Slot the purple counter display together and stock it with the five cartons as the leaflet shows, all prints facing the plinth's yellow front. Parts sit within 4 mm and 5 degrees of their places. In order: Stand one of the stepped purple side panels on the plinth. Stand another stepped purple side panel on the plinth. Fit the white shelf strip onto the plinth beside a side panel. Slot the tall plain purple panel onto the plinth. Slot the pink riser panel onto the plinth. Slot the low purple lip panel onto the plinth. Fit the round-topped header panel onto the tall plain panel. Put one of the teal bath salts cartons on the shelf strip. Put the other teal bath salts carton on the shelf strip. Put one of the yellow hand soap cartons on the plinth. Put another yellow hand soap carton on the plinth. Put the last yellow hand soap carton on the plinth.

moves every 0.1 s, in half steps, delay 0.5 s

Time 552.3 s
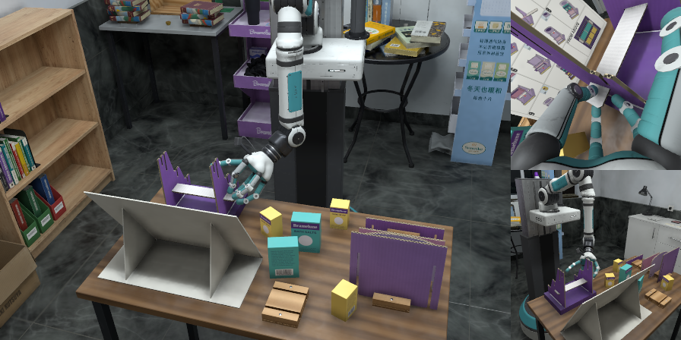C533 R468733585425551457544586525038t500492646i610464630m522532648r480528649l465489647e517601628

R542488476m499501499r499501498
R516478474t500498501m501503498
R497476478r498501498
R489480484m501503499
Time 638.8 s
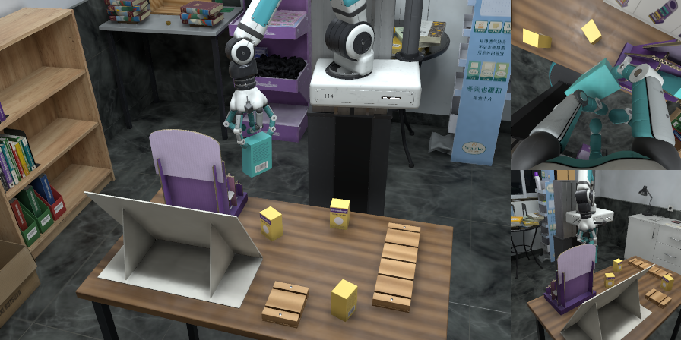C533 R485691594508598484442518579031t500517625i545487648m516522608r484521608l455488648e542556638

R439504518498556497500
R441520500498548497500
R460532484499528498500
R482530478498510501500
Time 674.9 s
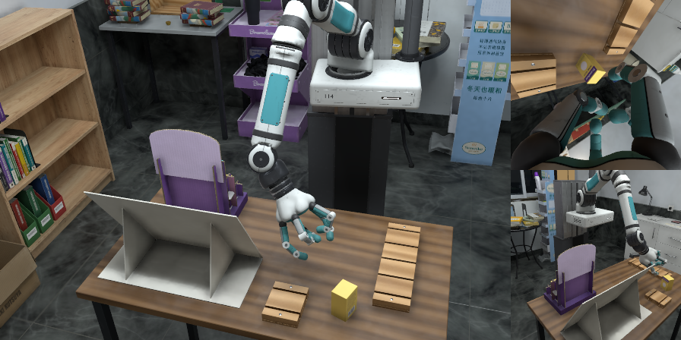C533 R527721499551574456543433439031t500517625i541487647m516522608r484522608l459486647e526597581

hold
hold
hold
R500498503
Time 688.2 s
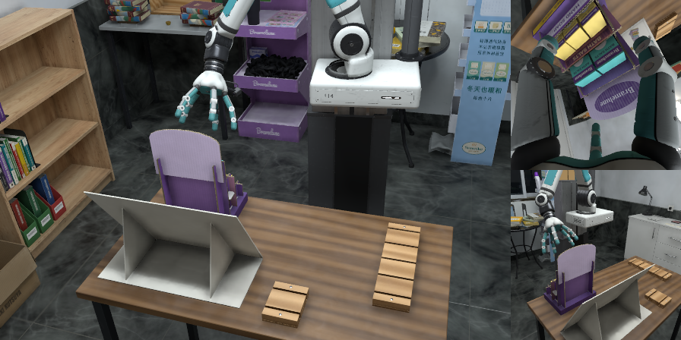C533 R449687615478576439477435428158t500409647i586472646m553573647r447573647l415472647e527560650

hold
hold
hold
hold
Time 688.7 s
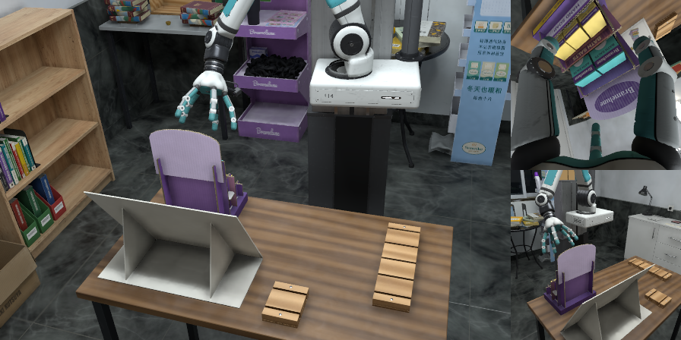C533 R449687615478576439477435428158t500410647i586472646m553573647r447573647l415472647e527560650

done
